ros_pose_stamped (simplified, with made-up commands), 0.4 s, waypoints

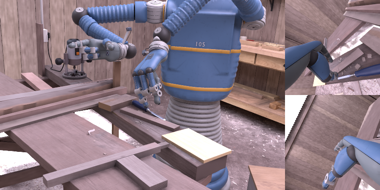R 601 -499 278, 99 10 12, 10 -99 -2, 110, tips 26 -18 196, 27 167 197, 10 70 120, -19 64 107. L 714 -192 86, 23 29 -93, -89 45 -7, 34, tips 27 -33 198, 27 -117 200, 11 -70 120, -18 -64 107. Camera 1968 -20 510, -94 -16 -30, -18 98 5
right_pose: {position: {x: 0.6011, y: -0.4989, z: 0.2784}, orientation: {x: -0.663, y: -0.026, z: -0.747, w: 0.045}}
right_gripper: {position: 0.1102}
right_thumb: {thumb_x: 0.0265, thumb_y: -0.0177, thumb_z: 0.1963}
right_index: {index_x: 0.0268, index_y: 0.1669, index_z: 0.1975}
right_middle: {middle_x: 0.0103, middle_y: 0.0698, middle_z: 0.1197}
right_ring: {ring_x: -0.0186, ring_y: 0.0644, ring_z: 0.1066}
left_pose: {position: {x: 0.7137, y: -0.1919, z: 0.0863}, orientation: {x: -0.518, y: 0.834, z: 0.066, w: 0.176}}
left_gripper: {position: 0.0344}
left_thumb: {thumb_x: 0.0266, thumb_y: -0.0331, thumb_z: 0.1976}
left_index: {index_x: 0.0267, index_y: -0.1167, index_z: 0.1996}
left_middle: {middle_x: 0.0108, middle_y: -0.0701, middle_z: 0.1196}
left_ring: {ring_x: -0.0181, ring_y: -0.0645, ring_z: 0.1067}

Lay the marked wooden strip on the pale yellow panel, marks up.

right_pose: {position: {x: 0.6013, y: -0.4989, z: 0.2783}, orientation: {x: -0.661, y: -0.027, z: -0.748, w: 0.045}}
right_gripper: {position: 0.1103}
right_thumb: {thumb_x: 0.0263, thumb_y: -0.0173, thumb_z: 0.1964}
right_index: {index_x: 0.0267, index_y: 0.1668, index_z: 0.1975}
right_middle: {middle_x: 0.0105, middle_y: 0.0697, middle_z: 0.1192}
right_ring: {ring_x: -0.0187, ring_y: 0.0644, ring_z: 0.1065}
left_pose: {position: {x: 0.7166, y: -0.2100, z: 0.0742}, orientation: {x: -0.488, y: 0.842, z: 0.110, w: 0.204}}
left_gripper: {position: 0.0341}
left_thumb: {thumb_x: 0.0267, thumb_y: -0.0341, thumb_z: 0.1974}
left_index: {index_x: 0.0271, index_y: -0.1167, index_z: 0.1996}
left_middle: {middle_x: 0.0106, middle_y: -0.0705, middle_z: 0.1192}
left_ring: {ring_x: -0.0181, ring_y: -0.0644, ring_z: 0.1060}
